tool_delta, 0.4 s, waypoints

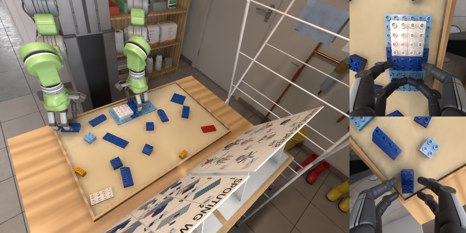R -320 555 456, 0 100 0, 9 0 -100, 41, tips 18 -28 146, 18 29 147, -18 29 147, -18 -29 147. L -86 569 605, 0 100 -1, -61 1 79, 56, tips 18 35 146, 18 -38 146, -18 -5 139, -18 5 139. Base. Camera 1448, 11 71 69, 99 -15 0

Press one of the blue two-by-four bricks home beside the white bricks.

R502500521500500500501t500500500i500500500m500500500r500500500 L500500500500499500503t500501500i500499500m500499500r500501500 B500500500
